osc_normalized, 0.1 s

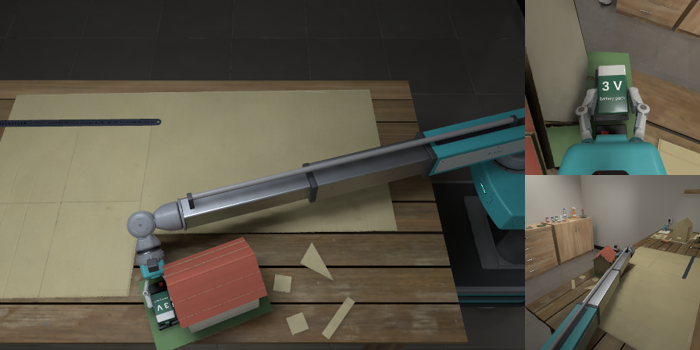R 1061 465 46, -25 81 -53, 92 37 14, 43. Camera 813 880 1233, 0 -55 -83, -100 0 0

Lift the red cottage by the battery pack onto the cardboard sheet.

[-0.005, -0.004, 0.000, -0.009, 0.003, -0.002, 0.04]
